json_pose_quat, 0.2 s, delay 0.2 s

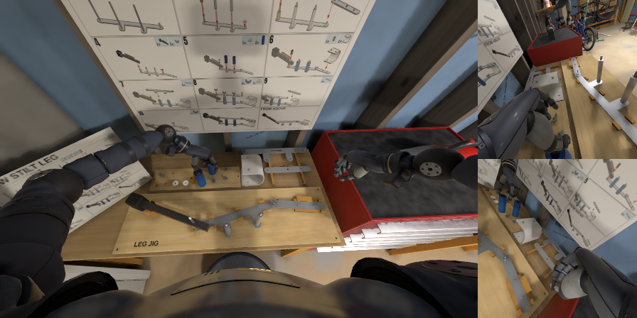R 385 -363 251, -1 9 -100, 90 43 3, 3, tips 15 38 125, 21 56 125, 4 56 125, -13 57 122, -28 58 109. L 495 118 135, -36 -12 -93, -23 97 -4, 37, tips 15 -11 124, 15 -83 125, 6 -44 74, -10 -40 66, -21 -39 59. Base. Camera 124 -3 722, 59 -3 -80, -4 -100 0
{"right": {"position": [0.385, -0.363, 0.251], "rotation": [0.028, -0.533, -0.845, -0.037], "gripper": 0.003, "thumb": [0.015, 0.038, 0.125], "index": [0.021, 0.056, 0.125], "middle": [0.004, 0.056, 0.125], "ring": [-0.013, 0.057, 0.122], "little": [-0.028, 0.058, 0.109]}, "left": {"position": [0.495, 0.118, 0.135], "rotation": [0.188, 0.111, -0.975, 0.041], "gripper": 0.037, "thumb": [0.015, -0.011, 0.124], "index": [0.015, -0.083, 0.125], "middle": [0.006, -0.044, 0.074], "ring": [-0.010, -0.040, 0.066], "little": [-0.021, -0.039, 0.059]}, "base": [0.000, 0.000, 0.000]}

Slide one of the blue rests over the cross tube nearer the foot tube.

{"left": {"position": [0.513, 0.166, 0.131], "rotation": [0.210, 0.130, -0.968, 0.047], "thumb": [0.015, -0.011, 0.125], "middle": [0.006, -0.043, 0.073]}}
